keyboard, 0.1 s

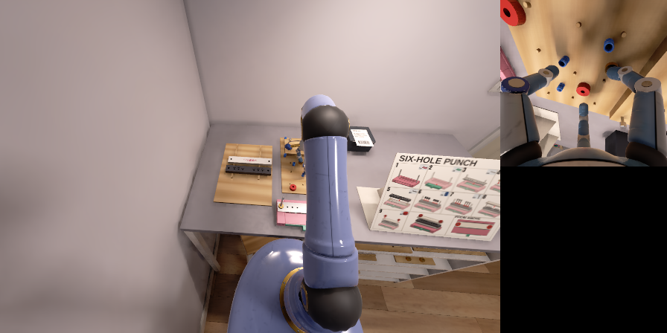R 263 661 534, 16 97 -21, 43 12 89, 82, tips 0 -50 146, 40 24 146, -43 25 147. Base. Head 5 52. Camera 703, 0 78 62, 100 0 0

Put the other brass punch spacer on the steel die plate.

> r1 z4 index -4 -1 0 middle 1 -1 0
